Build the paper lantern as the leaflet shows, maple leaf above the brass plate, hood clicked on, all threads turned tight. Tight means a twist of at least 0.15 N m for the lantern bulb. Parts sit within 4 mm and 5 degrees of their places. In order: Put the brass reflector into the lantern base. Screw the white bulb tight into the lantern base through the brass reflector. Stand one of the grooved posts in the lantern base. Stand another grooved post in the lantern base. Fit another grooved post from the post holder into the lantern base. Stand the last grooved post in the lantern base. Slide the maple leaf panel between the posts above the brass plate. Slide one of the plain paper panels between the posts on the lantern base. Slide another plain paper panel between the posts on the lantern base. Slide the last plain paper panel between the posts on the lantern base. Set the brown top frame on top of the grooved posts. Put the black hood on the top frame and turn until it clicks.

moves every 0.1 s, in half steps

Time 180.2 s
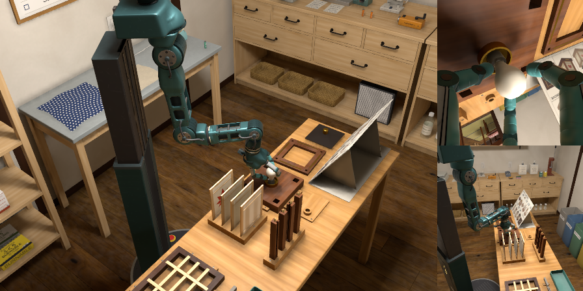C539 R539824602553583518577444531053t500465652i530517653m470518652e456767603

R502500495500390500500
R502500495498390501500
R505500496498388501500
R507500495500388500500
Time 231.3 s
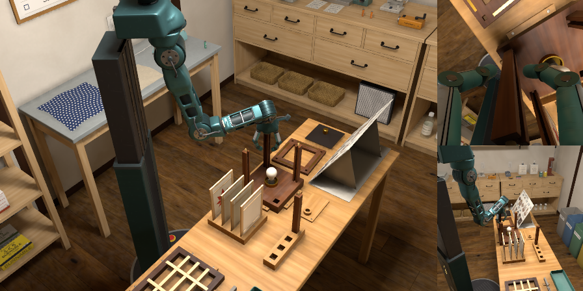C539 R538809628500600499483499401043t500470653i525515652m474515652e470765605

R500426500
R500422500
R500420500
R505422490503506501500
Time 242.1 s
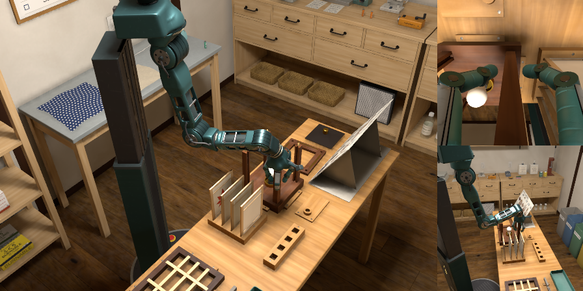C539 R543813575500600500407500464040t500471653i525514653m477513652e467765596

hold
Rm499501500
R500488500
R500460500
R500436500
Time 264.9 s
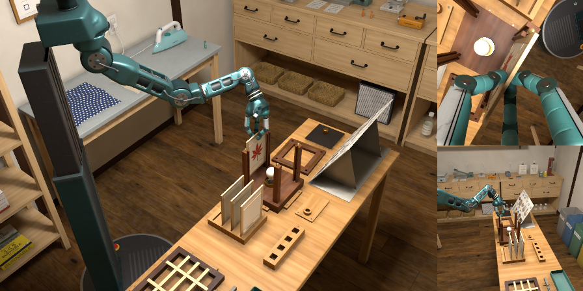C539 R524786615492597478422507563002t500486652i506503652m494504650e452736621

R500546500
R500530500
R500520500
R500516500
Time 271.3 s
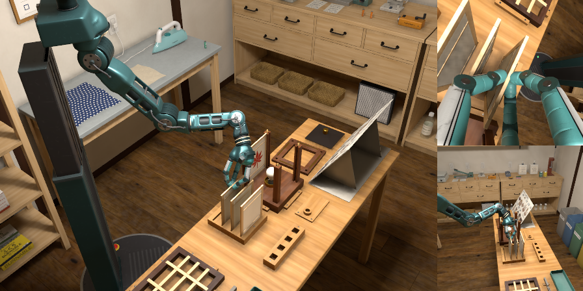C539 R499802562464582455423501563003t500486652i506504651m494504651e440750602

R500466500t500511495i489494493
R500460500i488493493
R500464500
R500472500
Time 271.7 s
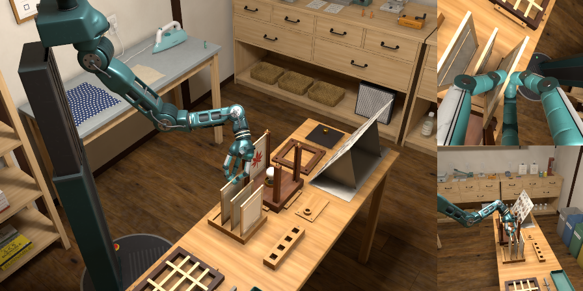C539 R499794562464582455423501563002t500486652i506504651m494504651e440750602

R500482500
R500492500
hold
hold
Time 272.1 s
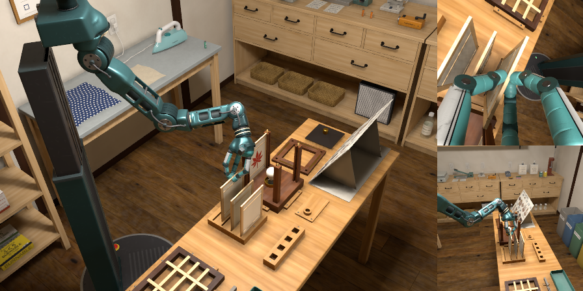C539 R499792562464582455423501563002t500486652i506503651m494504651e440750602

R489496525505514506500
R477496553511528511500
R470500580516540514500
R464506596520550516500
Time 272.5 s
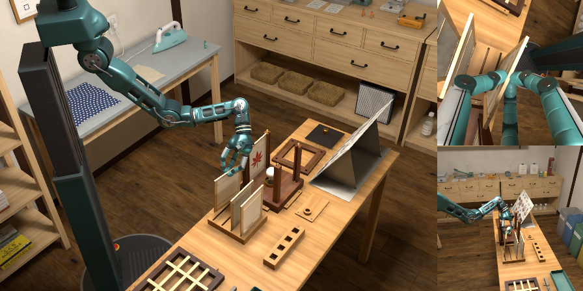C539 R494792572452582469435491576002t500486652i506503651m494504651e444746604

R467514608522558516500
R472522614521564512500
R488526614519566504500
R504526612518568498500
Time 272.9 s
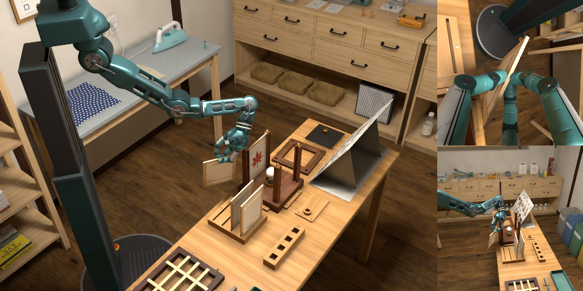C539 R488796597440580505475475594002t500486652i506503651m494504651e453737607

R517524605516570494500
R524522596513570493500
R531518587513570491500
R532514579513570491500
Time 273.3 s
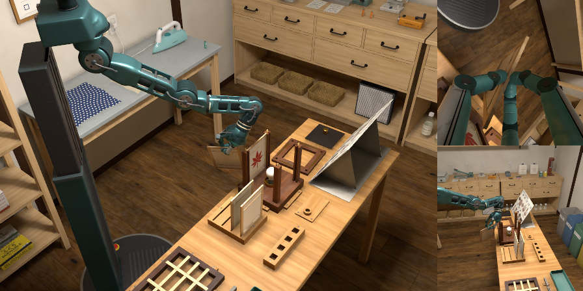C539 R493800619456580540521466592002t500486652i506503651m494504651e459729608

R533512571514570495500
R531508563514570501500
R532500555517568504500
R533496547517568508500
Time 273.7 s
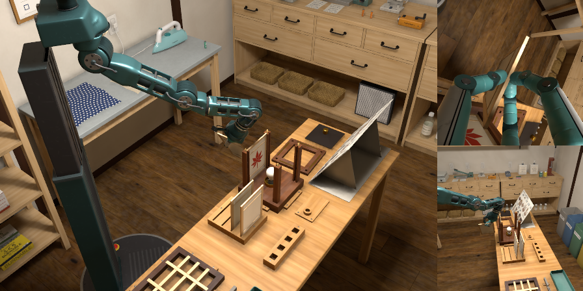C539 R501802634483576563562458567002t500486652i506503651m494504651e459730606

R534488539520568514500
R535480531520566518500
R538474522522564522500
R542468516522562522500t500510496i488493492
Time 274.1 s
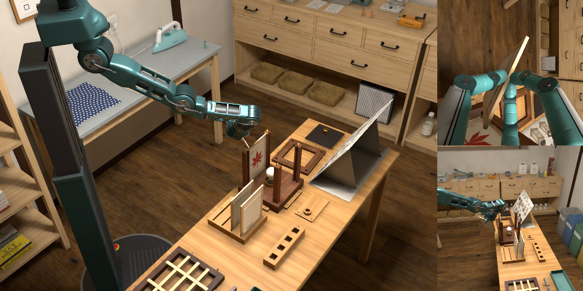C539 R508798641505567574587461530002t500486652i506504651m494504651e458731603

R547460509523562524500
R548454501523562526500
R550446495521562526500
R547440489521560526500
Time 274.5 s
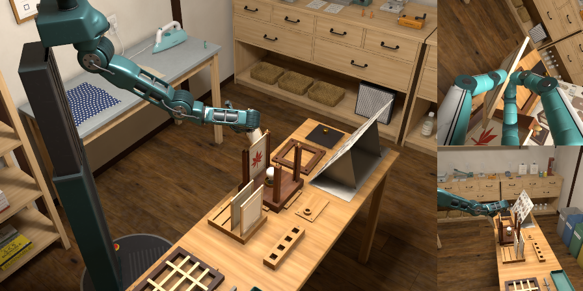C539 R520788642532558575595480476002t500486652i506503651m494504651e454736599

R545434487521560526500
R545432483519562526500
R542430480517562526500t500510495i489493493
R542428478517562524500
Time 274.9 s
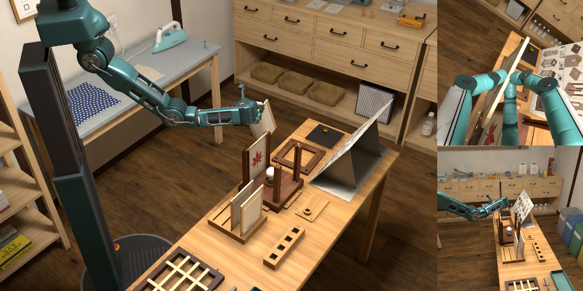C539 R530773638552557563576503435002t500486653i506503651m494504651e448742597

R542428474517564524500
R539426472515564525500
R537428472512564523500
R535430472510564523500
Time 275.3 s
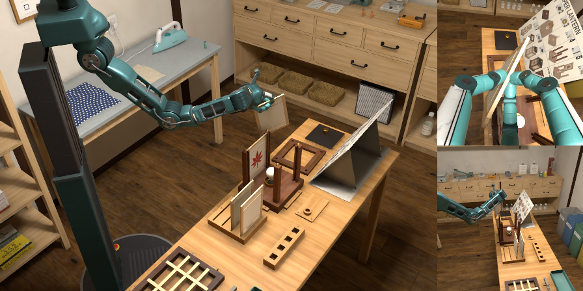C539 R539757632566563541536521409002t500486652i506503651m494504651e445745598

R533436468508564523500
R533440466504566522500
R531448467496566521500
R529456465490566519500
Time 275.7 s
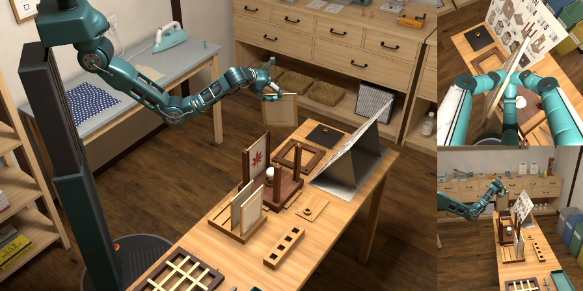C539 R547745624567573510486525404002t500486652i506503651m494504651e449741602

R523470467484562520500
R517482472482558518500
R512494479482548516500
R507502485483536514500
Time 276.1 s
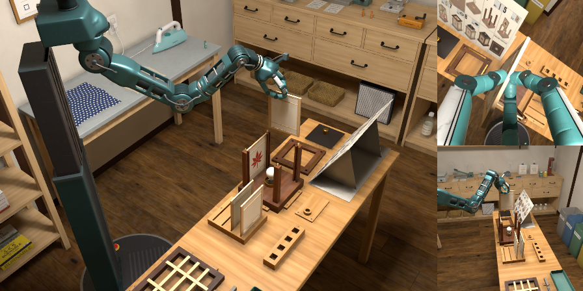C539 R550740617556580478449513415002t500486652i506503651m494504651e456733611

R501512492489520509500
R500518496494508505500
R498516498
hold
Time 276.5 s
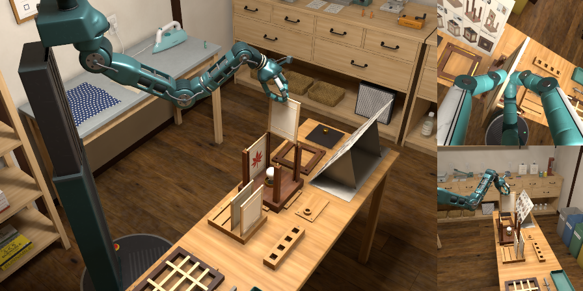C539 R550743615547581466438504422002t500486652i506503651m494504651e457732613

hold
hold
R500506500504496496500
R500510500505492493500
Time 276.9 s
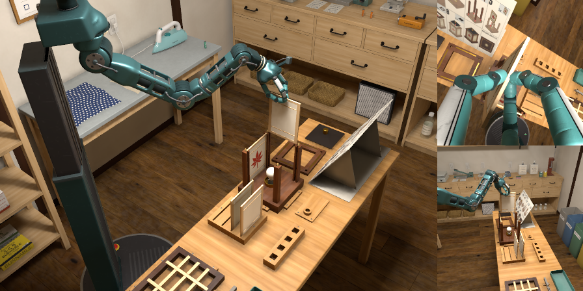C539 R550744615550581468439506421002t500486652i506503651m494504651e456733613

R498510500506494495500
R498508500
R500508500
R500508500
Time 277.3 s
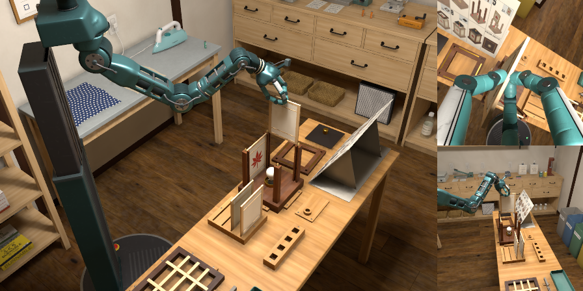C539 R550746615551581471441509420002t500486652i506503651m494504651e454735612

R500510502
R500512500
R500514500
R500514500
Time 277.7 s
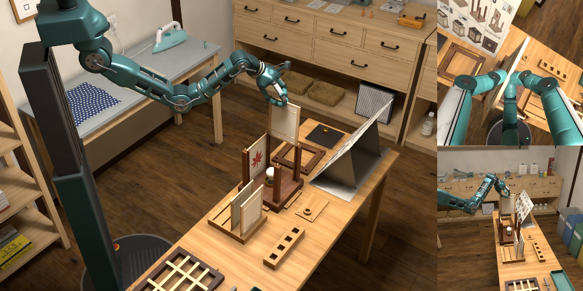C539 R550748615551581471441509420002t500486652i506503651m494504651e454736611

hold
hold
hold
R500524500
R500550498
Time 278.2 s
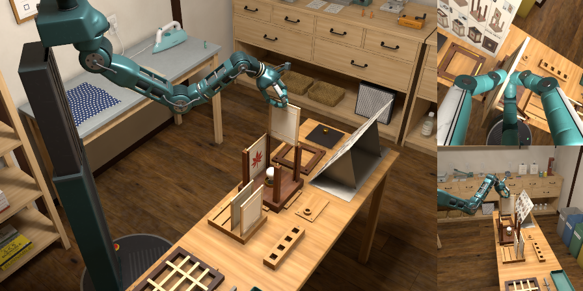C539 R551751616551581471441509420002t500486652i506503651m494504651e453737611

R498572498
R498578500
R500584502
R500584502
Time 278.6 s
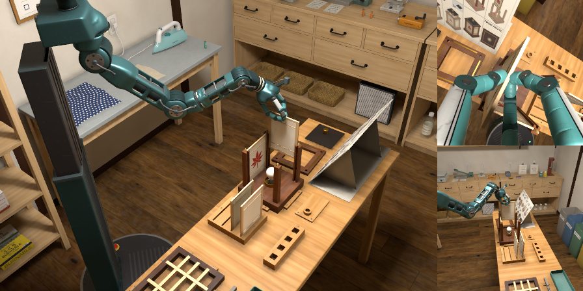C539 R550767615551581471441508420002t500486652i506503651m494504651e448742611

R498584500
R498580500
R500574498
R500564500
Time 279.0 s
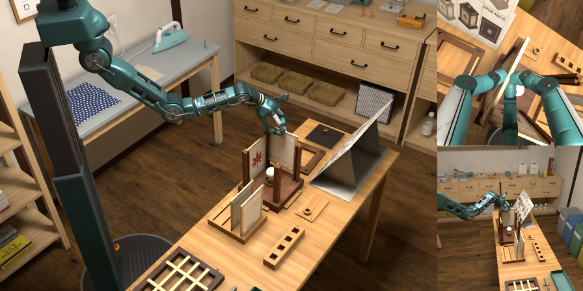C539 R550783616551581471441508420002t500486652i506503651m494504651e445745610

R500548500
R498532500
R498522500
R500516500
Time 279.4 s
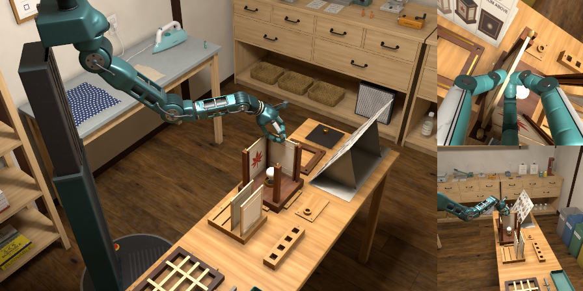C539 R550793616551581471441508420002t500486652i506503651m494504651e445745610

R500508500
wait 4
Rt500508497i491495495m509495495
Rt500503499i497498498m503498498
Rt500499500i501500500m499500500
Rt500499500i501501500m499501500
Rt500498500i502501500m498501500
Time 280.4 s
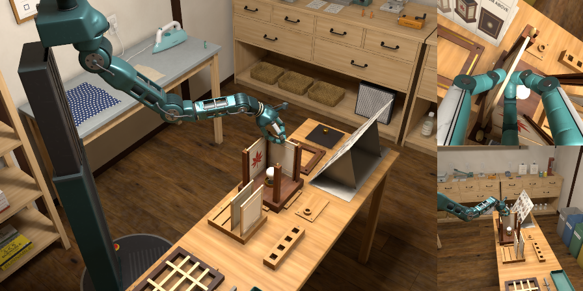C539 R550794616551581471441509420005t500484653i507504652m492504652e445745610

Rt500498500i502501500m498501500
Rt500495499i507504500m493504500
Rt500492499i510506500m490506500
Rt500495500i509505501m491505501
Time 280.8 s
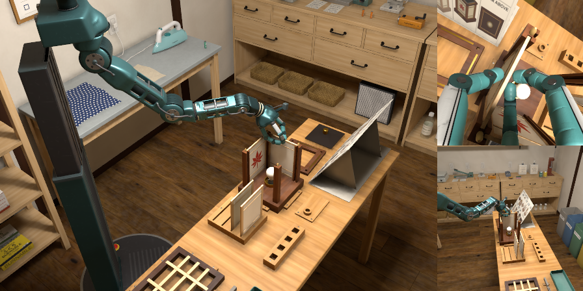C539 R550794615551581471441509420017t500479652i513507651m487507651e445745610

Rt500499500
R500496500t500501500
R500474500498498500500
R500454498496492500500
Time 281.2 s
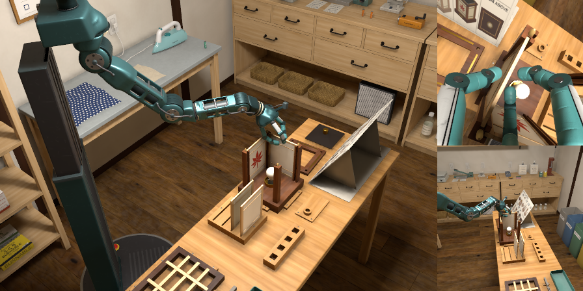C539 R550792615551581471441508419026t500478652i518510652m482511652e445745610

R497456492490474501500
R495472486482454502500
R492480479478440502500
R491482475476434502500
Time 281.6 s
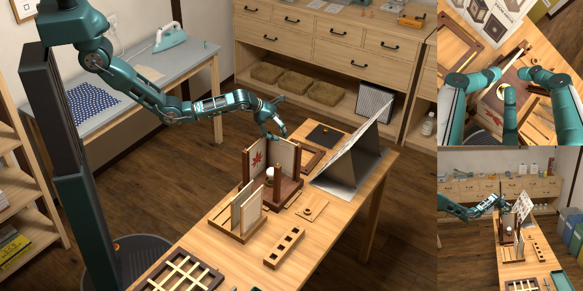C539 R549785614557578476462499407026t500478652i518511652m482511652e444746606

R489486471476430502500
R487488469476430500500
R486492465476430500500
R486494463476430500500
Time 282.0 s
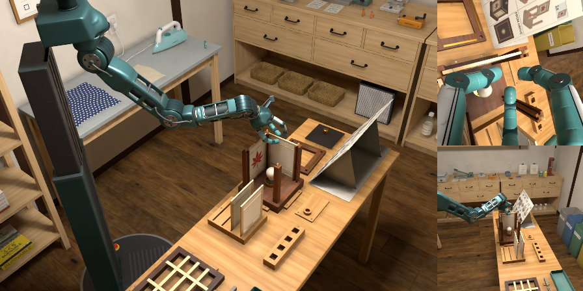C539 R547782607565576496519479404026t500478652i518511652m482511652e447743598

R484494461476430500500
R482496462478432500500
R482496462478432500500
R482498462476430500500
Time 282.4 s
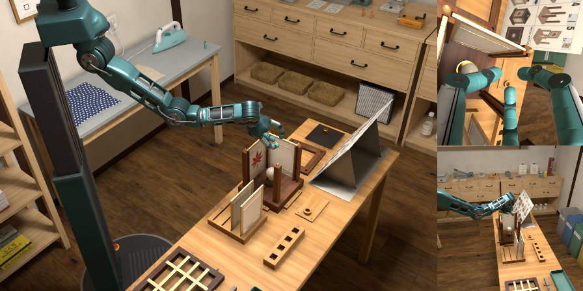C539 R543781600563576517562464430026t500478652i518511652m482511652e453736591

R480498462476430500500
R476498460478430500500
R474496460478430500500
R472496463476430498500
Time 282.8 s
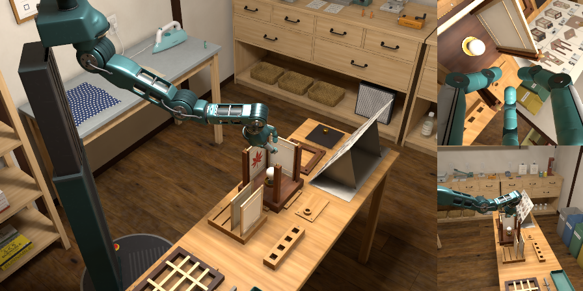C539 R537781591550580533587456477026t500478652i518511652m482511652e460724585

R470498465476430498500
R468498465476430500500
R468498463476430500500
R466498463476430502500
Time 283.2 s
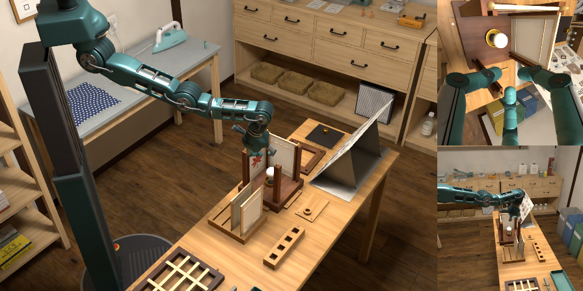C539 R530780583531586540584456531026t500478652i518511652m482511652e464715583

R466500465476430504500
R466500467477430506500
R468500467479430508500
R470502467479432510500
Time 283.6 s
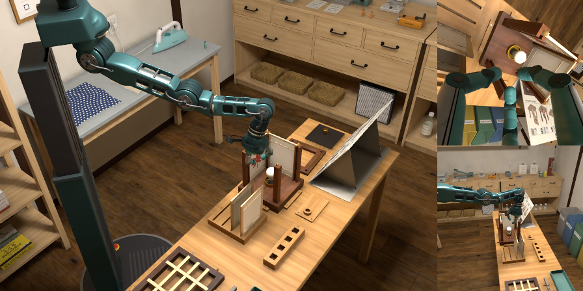C539 R522781575506593536558467575026t500478652i518511652m482511652e465714584

R472504467479432512500
R473506469479430514500
R475506468480430516500
R475508470480432518500
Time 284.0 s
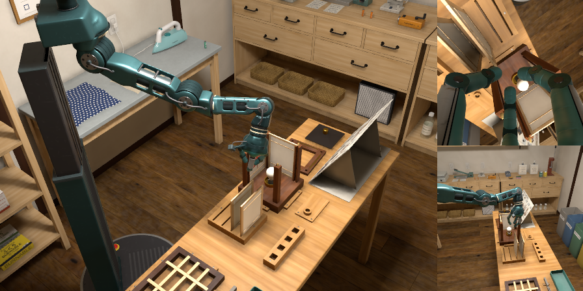C539 R516782569485597521520482596026t500478652i518511652m482511652e464718588

R477508472480432520500
R479510474480432520500
R479512474480432522500
R479516476480434522500
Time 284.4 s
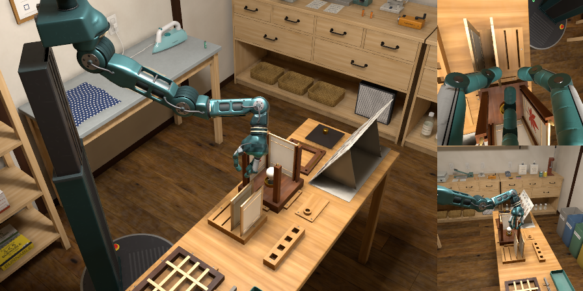C539 R511784561465593490466497594026t500478652i518511652m482511652e459728593

R484516482480436520500
R484518486480440520500
R489516489484448516500
R491516493487460513500
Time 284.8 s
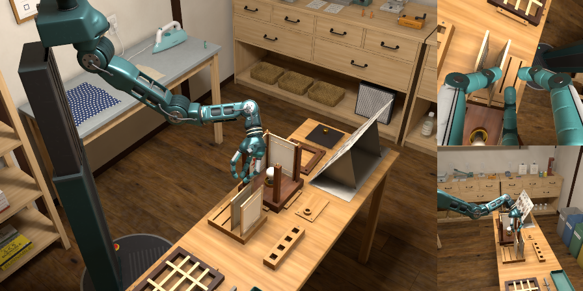C539 R508787557462585464432501573026t500478652i518511652m482511652e451740597

R496518496493478507500
R498520498498492502500
R500514500
R500506500
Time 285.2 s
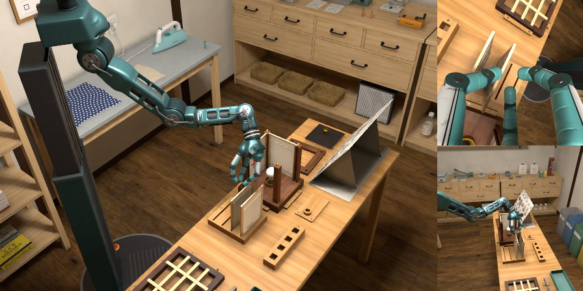C539 R507790556464582455422500563026t500478652i518511652m482511652e448742598

hold
hold
R500508500
R502516498
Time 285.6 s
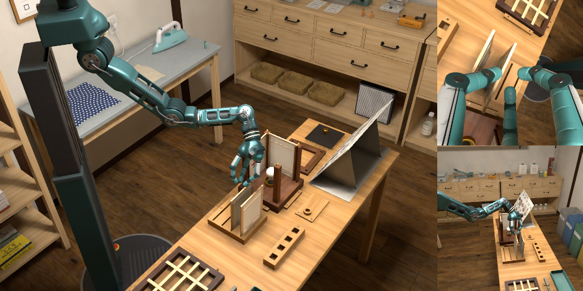C539 R507792556464582455422500563026t500478652i518511652m482511652e448742598

R502518496
R502518498
R502522498
R502524500500502500500
